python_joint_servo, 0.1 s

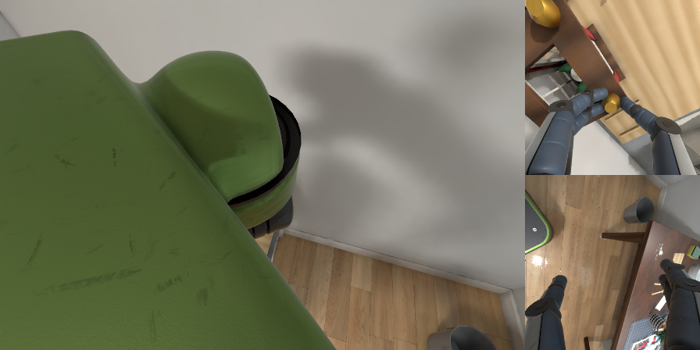R joints 21 -21 111 0 -105 -1, 339 -316 111, 40 -15 -90, 85 -31 43, 126, tips 0 -75 146, 12 74 147, -12 74 147. L joints 89 39 51 -37 -96 -82, 33 820 208, 4 0 -100, -99 -16 -4, 17, tips 0 18 145, 12 -15 147, -12 -17 146. Torso joints 842. Base. Head 68 55. Camera 59 71 998, 22 53 -82, 93 -38 0
right.servo_j([0.361, -0.362, 1.933, -0.001, -1.829, -0.010])
right.gripper.move(0.126)
right.move_thumb(0.000, -0.075, 0.146)
right.move_index(0.012, 0.074, 0.147)
right.move_middle(-0.012, 0.074, 0.147)
left.servo_j([1.550, 0.678, 0.886, -0.647, -1.675, -1.423])
left.gripper.move(0.017)
left.move_thumb(0.000, 0.018, 0.145)
left.move_index(0.012, -0.015, 0.147)
left.move_middle(-0.012, -0.017, 0.146)
torso.move(0.842)
base.move(0.000, 0.000, 0.000)
head.move(1.181, 0.952)

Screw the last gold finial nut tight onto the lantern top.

right.servo_j([0.362, -0.362, 1.933, -0.001, -1.828, -0.011])
left.servo_j([1.556, 0.558, 1.093, -0.623, -1.415, -1.900])
left.gripper.move(0.001)
left.move_thumb(0.000, 0.007, 0.141)
left.move_index(0.012, -0.005, 0.143)
left.move_middle(-0.012, -0.008, 0.143)
